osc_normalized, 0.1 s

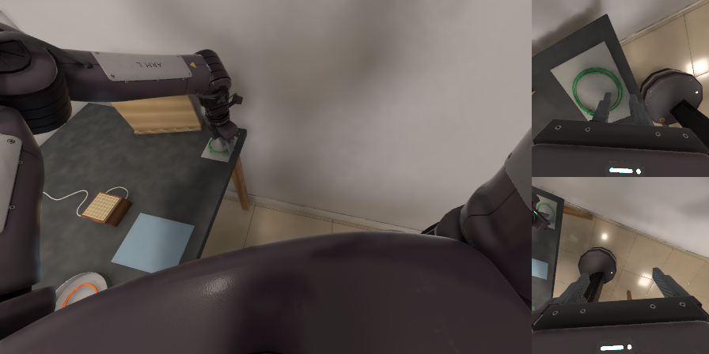R 407 -348 1266, 0 0 -100, 0 -100 0, 110. L 564 31 828, 0 0 -100, -82 -57 0, 31. Base. Camera 121 -15 1329, 49 -11 -86, -22 -98 0

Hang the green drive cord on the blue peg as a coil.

[0.000, 0.000, 0.000, 0.000, 0.000, 0.000, -1.00, -0.002, 0.000, -0.008, 0.000, 0.000, 0.000, 0.45, 0.000, 0.000, 0.000]
